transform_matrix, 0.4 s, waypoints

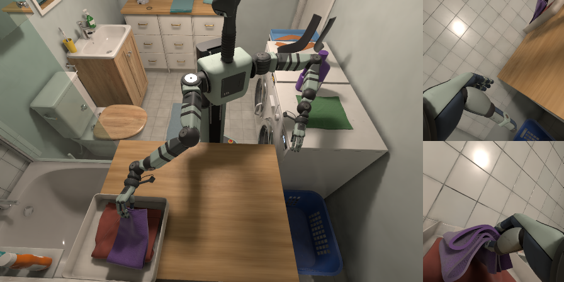R 465 -698 958, 74 -22 -64, 36 -67 65, 7, tips 12 28 105, 17 47 107, 3 48 106, -11 40 103. L 506 159 960, 32 -30 -90, -65 63 -43, 81, tips 12 10 103, 18 -89 104, 3 -89 106, -10 -90 102. Base. Camera 836 -495 1821, -52 27 -81, 46 89 0
right matrix: 0.574 0.359 0.736 0.465 0.707 -0.671 -0.224 -0.698 0.413 0.648 -0.640 0.958; gripper: 0.007; thumb: 0.012 0.028 0.105; index: 0.017 0.047 0.107; middle: 0.003 0.048 0.106; ring: -0.011 0.040 0.103
left matrix: -0.692 -0.649 0.317 0.506 -0.722 0.626 -0.296 0.159 -0.006 -0.433 -0.901 0.960; gripper: 0.081; thumb: 0.012 0.010 0.103; index: 0.018 -0.089 0.104; middle: 0.003 -0.089 0.106; ring: -0.010 -0.090 0.102
base: 0.000 0.000 0.000

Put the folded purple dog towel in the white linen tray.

right matrix: 0.601 0.419 0.681 0.453 0.700 -0.687 -0.195 -0.691 0.386 0.594 -0.706 0.939; gripper: 0.000; thumb: 0.015 0.051 0.098; index: 0.017 0.034 0.101; middle: 0.004 0.040 0.103; ring: -0.011 0.039 0.103
left matrix: -0.692 -0.649 0.317 0.506 -0.722 0.625 -0.297 0.159 -0.006 -0.434 -0.901 0.960; thumb: 0.012 0.011 0.104; middle: 0.003 -0.090 0.106
